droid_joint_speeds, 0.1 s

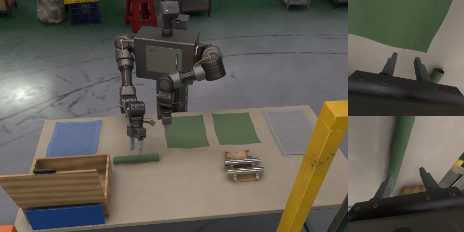R joints 48 -15 -19 79 -8 -103 -107, 679 -7 81, 44 8 -90, 57 75 35, 65. L joints 111 12 -114 107 -66 14 112, 485 99 78, 0 0 -100, 95 32 0, 42. Torso joints 638. Base. Camera 1797 417 1259, -76 -16 -63, -22 98 1

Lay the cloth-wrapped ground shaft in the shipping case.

[0.07, -0.05, 0.04, -0.13, 0.25, -0.18, 0.38, 0.44, 0.00, 0.00, 0.00, 0.00, 0.00, 0.00, 0.00, 0.62, 0.000, 0.000, 0.000, 0.00]
